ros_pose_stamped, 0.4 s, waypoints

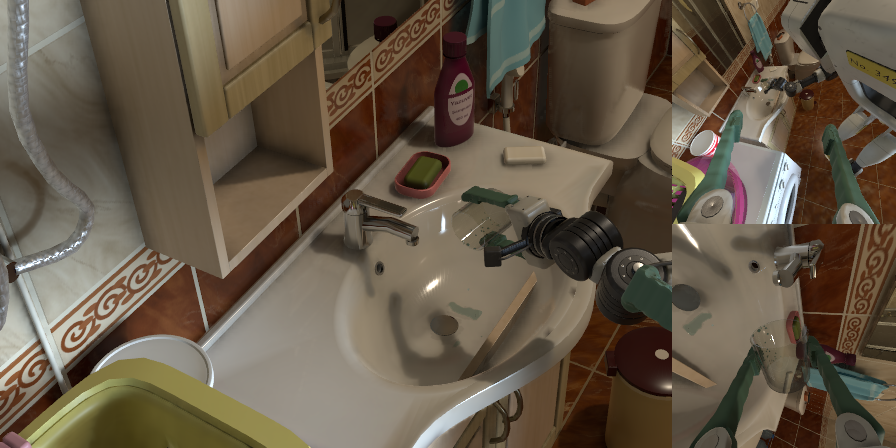R 289 -731 70, 28 -87 -41, 26 -34 90, 68. L 364 -14 543, -26 -78 -57, -76 53 -38, 124. Camera 692 387 1045, -11 -76 -64, -98 21 -8
right_pose: {position: {x: 0.2890, y: -0.7309, z: 0.0698}, orientation: {x: 0.818, y: 0.190, z: 0.047, w: 0.541}}
right_gripper: {position: 0.0678}
left_pose: {position: {x: 0.3637, y: -0.0137, z: 0.5431}, orientation: {x: 0.332, y: -0.822, z: 0.351, w: 0.303}}
left_gripper: {position: 0.1240}

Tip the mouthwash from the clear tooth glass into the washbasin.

right_pose: {position: {x: 0.3170, y: -0.6962, z: 0.1243}, orientation: {x: 0.838, y: 0.001, z: 0.192, w: 0.511}}
right_gripper: {position: 0.0533}
left_pose: {position: {x: 0.3637, y: -0.0134, z: 0.5434}, orientation: {x: 0.332, y: -0.822, z: 0.351, w: 0.303}}
